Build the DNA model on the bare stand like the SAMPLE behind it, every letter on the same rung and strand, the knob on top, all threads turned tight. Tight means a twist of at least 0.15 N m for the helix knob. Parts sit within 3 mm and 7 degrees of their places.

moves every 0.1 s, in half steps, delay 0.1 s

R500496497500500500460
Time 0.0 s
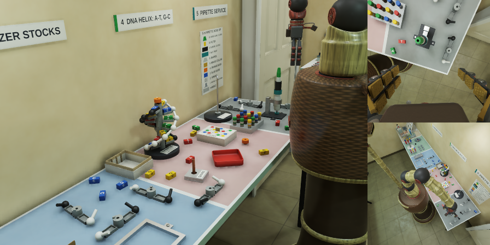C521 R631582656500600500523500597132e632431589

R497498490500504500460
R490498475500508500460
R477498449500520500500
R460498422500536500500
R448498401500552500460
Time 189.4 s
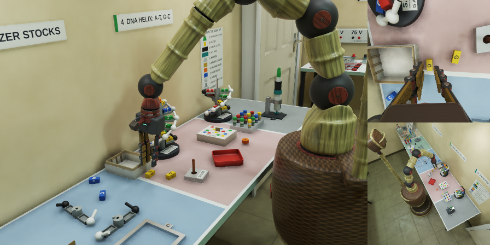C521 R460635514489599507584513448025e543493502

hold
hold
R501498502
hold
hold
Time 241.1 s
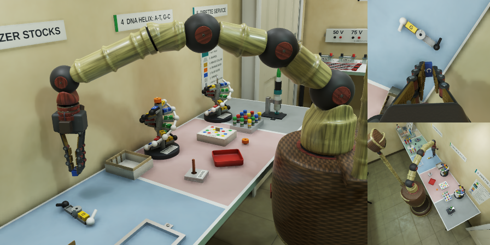C521 R405620479495600498401495487017e510525488

R492544437500408500500
R494550445498418501500
R498546463498440501500
R500536484498462501500
R503514497
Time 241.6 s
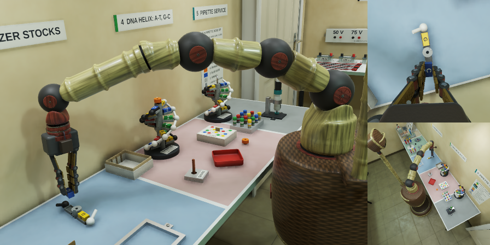C521 R403632466498600495430495428017e506536482

hold
R504496502
hold
hold
hold
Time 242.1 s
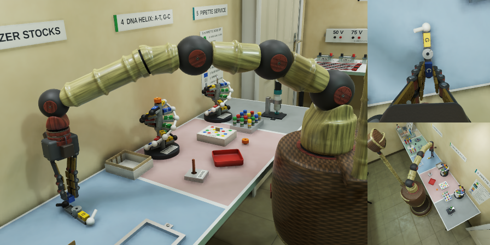C521 R403633466498600495434495425017e506536482

hold
R506494501
hold
hold
R504496502
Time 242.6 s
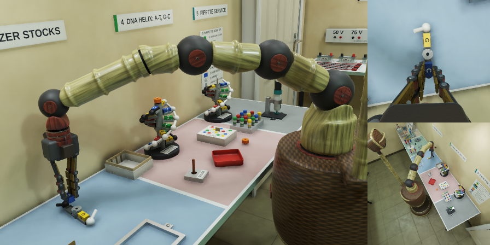C521 R403633466498600495433495426017e506536482

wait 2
R503510503501498502500
R500524503
R501534502501498502500
R501530502
R504520502
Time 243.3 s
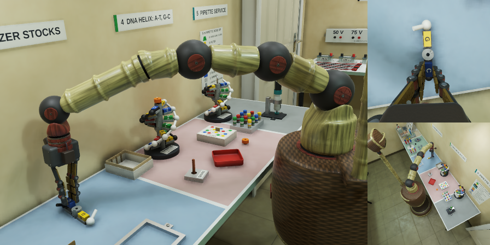C521 R402639466498600496434495425017e505539482

R504512502
R504506502
R504504502
R504502502
hold
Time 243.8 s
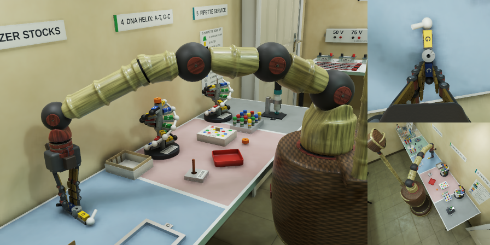C521 R402643466497600496434495425017e505541482

hold
R503496500500500500526
hold
hold
hold
hold
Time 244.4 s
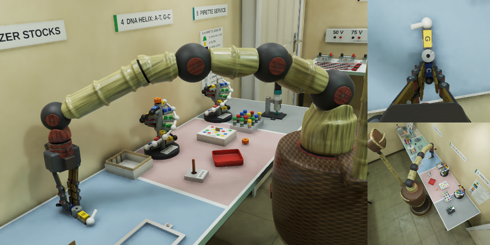C521 R402643466498600496434495425019e505541482

R504496502
hold
hold
hold
hold
R507482496
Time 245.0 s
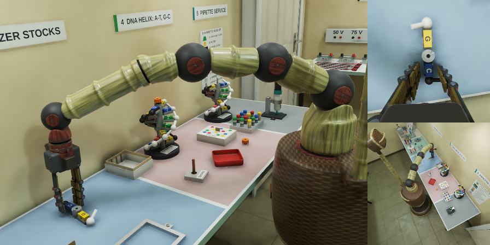C521 R402643466497600496434495425044e505541482

R517458489
R529444479503500500500
R543448467507502496500
R542468469508502494500
R523484481
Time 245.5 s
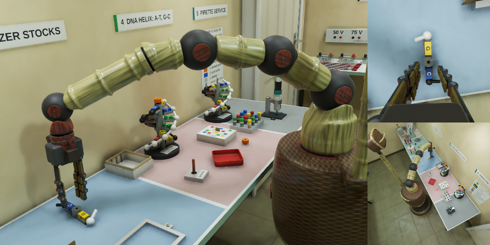C521 R409633460499600499434499425043e509531478

hold
hold
R503496503500500500500
R504496502
R503510500
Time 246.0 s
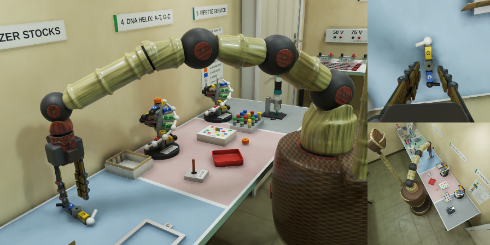C521 R409633460500600500434500425043e509531478

R501528502
R501540504
R501538504
R503524503501500502500
R506514501
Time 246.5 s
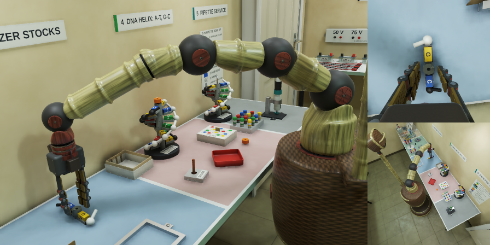C521 R409641460500600500434500425043e508535477

R504504499
R503500500
hold
hold
hold
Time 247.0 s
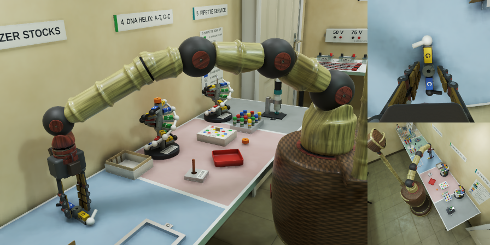C521 R409643460500600501434500425043e507536477

R504496502500500500477
hold
hold
hold
hold
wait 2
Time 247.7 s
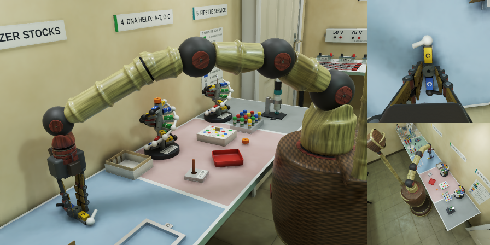C521 R409643460500600501434500425028e507536477

hold
hold
hold
R505488503500500500490
R508474509
R515452521500506500500
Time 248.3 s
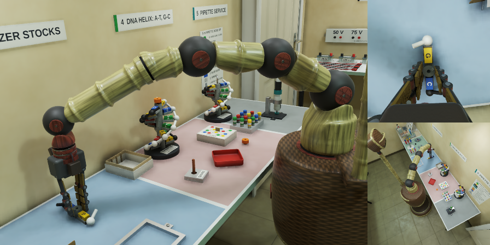C521 R409642460500600501434501425028e507536477

R526428538500516500500
R534408555500526500500
R541396567500534500500
R545396574499542498500
R548398575499548498500
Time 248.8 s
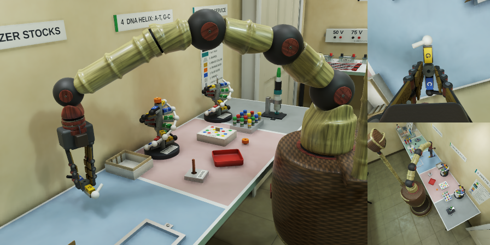C521 R418621473499600500418499442028e517515485

R546400576500550497500
R548400575502554499500
R548402577502556499500
R549404579502560499500
R551410582500562497500
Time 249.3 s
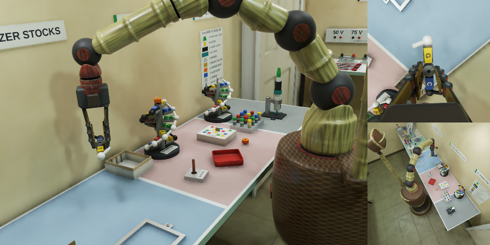C521 R427600490499600500402499480028e528499492

R554416585499564498500
R554424588499566498500
R556432594500566497500
R558444597500568497500
R561454600502570499500
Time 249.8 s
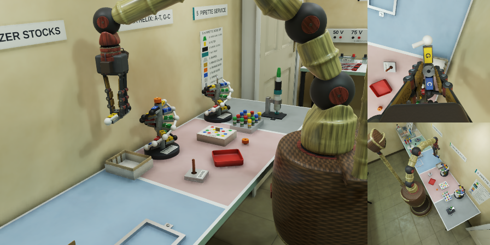C521 R442580514500600500409500540028e544485503

R563464603502570499500
R565472605502570499500
R563484606502572499500
R563492606502572499500
R563498603500572500500
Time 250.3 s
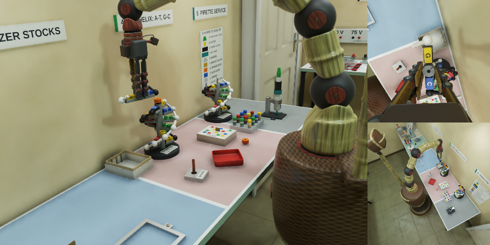C521 R457575540500600500449500586028e555479511

R563500603500572500500
R565500605500572500500
R565502605500572497500
R563502603502572499500
R563502603502570499500
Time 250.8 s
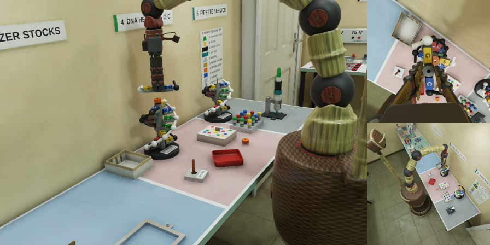C521 R471576563500600499503501600028e562477518

R563500603502570499500
R563500603502570499500
R563502603502570499500
R563502603502568499500
R563500603500568500500
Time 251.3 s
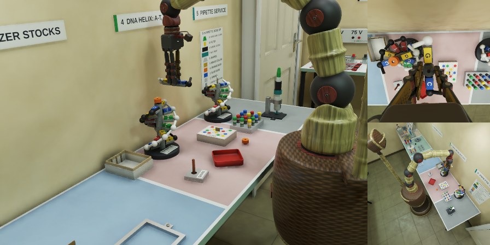C521 R488577592500600499565501576028e567477530

R565500605500566500500
R565500605502566499500
R565502605502564499500
R565500605502562499500
R566502606502558499500
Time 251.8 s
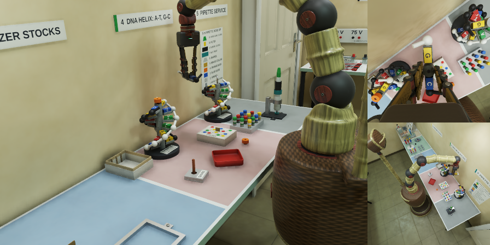C521 R504578619500600498596501529028e570481542

R566500606502556499500
R567500608503554500500
R567500608503550500500
R567500608503548500500
R565500605502542499500
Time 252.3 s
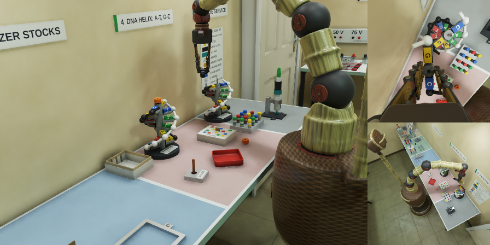C521 R520579646499600499599501484027e574489558

R561502597502536499500
R549500579502528499500
R534498552503518500500
R519496526503510500500
R508496506
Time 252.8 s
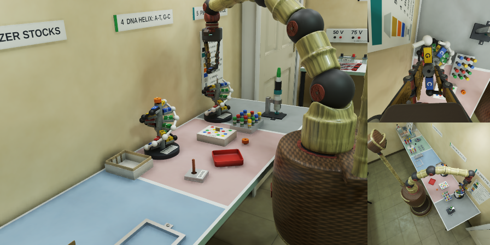C521 R531580664499600499593500463027e576497569

hold
hold
R503496497
hold
R502496493
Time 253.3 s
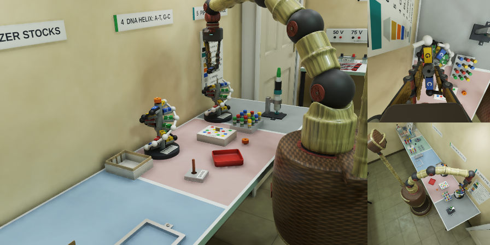C521 R531580665499600500593501462027e576497570

hold
hold
hold
hold
R511502488
R520508481
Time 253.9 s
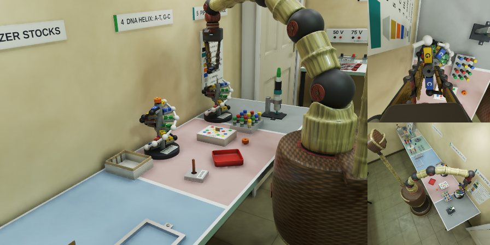C521 R531581664499600500593501462027e576497569

R525514474500498500500
R522512477
R515512483
R506510492
R502512499
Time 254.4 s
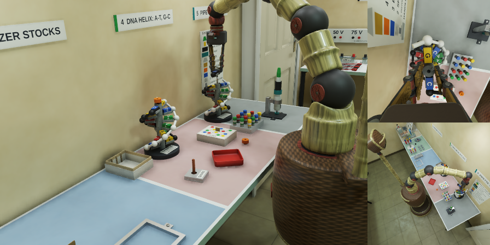C521 R536584660499600500593501463027e579493566

R502512499
hold
R502498496501500502500
hold
hold
